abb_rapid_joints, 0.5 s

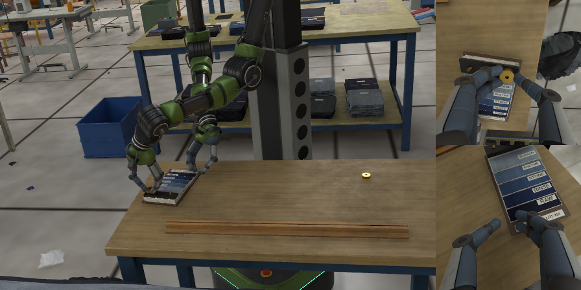R joints -51 -5 87 27 -32 93, 418 149 889, 63 17 -76, 27 -96 0, 24, tips 0 -21 145, 12 20 147, -12 20 147. L joints -2 19 70 32 -68 119, 614 153 908, -2 4 -100, 55 -83 -5, 15, tips 0 16 145, 12 -17 146, -12 -15 146. Torso joints 779. Base. Camera 1218 1368 1670, -53 -73 -44, -77 63 -12
T_ROB_R: MoveAbsJ [-50.7,-4.7,86.8,26.7,-31.9,93.3], vmax, fine, tool0;
T_ROB_R: g_MoveTo 23.8;
T_ROB_R: Set_thumb [0.0,-21.1,145.4];
T_ROB_R: Set_index [11.5,20.0,147.0];
T_ROB_R: Set_middle [-11.5,19.6,146.9];
T_ROB_L: MoveAbsJ [-2.2,18.9,70.2,31.7,-68.4,118.9], vmax, fine, tool0;
T_ROB_L: g_MoveTo 15.3;
T_ROB_L: Set_thumb [0.0,16.2,145.1];
T_ROB_L: Set_index [11.5,-17.1,146.3];
T_ROB_L: Set_middle [-11.5,-15.3,145.9];
Set_torso [779.1];
Set_base [0.0,0.0,0.0];

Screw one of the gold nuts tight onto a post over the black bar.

T_ROB_R: MoveAbsJ [-50.5,-4.7,86.0,28.0,-31.6,92.3], vmax, fine, tool0;
T_ROB_R: g_MoveTo 26.7;
T_ROB_R: Set_thumb [0.0,-21.4,145.5];
T_ROB_R: Set_index [11.5,19.9,147.0];
T_ROB_R: Set_middle [-11.5,24.1,148.8];
T_ROB_L: MoveAbsJ [-2.0,34.4,45.3,29.9,-103.5,53.5], vmax, fine, tool0;
T_ROB_L: g_MoveTo 0.0;
T_ROB_L: Set_thumb [0.0,6.7,141.8];
T_ROB_L: Set_index [11.5,-9.8,143.8];
T_ROB_L: Set_middle [-11.5,-9.9,144.0];
Set_base [0.1,-0.1,0.0];
